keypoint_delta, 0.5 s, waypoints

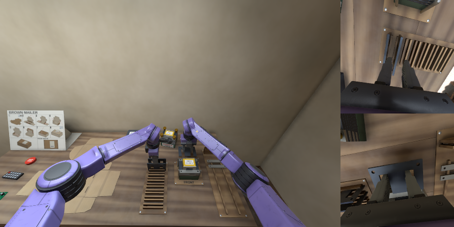R 111 628 507, 0 100 0, 100 0 -1, 38. L -85 604 419, 3 100 -2, 2 -2 -100, 26. Base. Camera 1565, 0 56 83, 100 0 0

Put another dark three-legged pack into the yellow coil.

R500501500510499499490499500 L504502497492501506495499506 B500500500
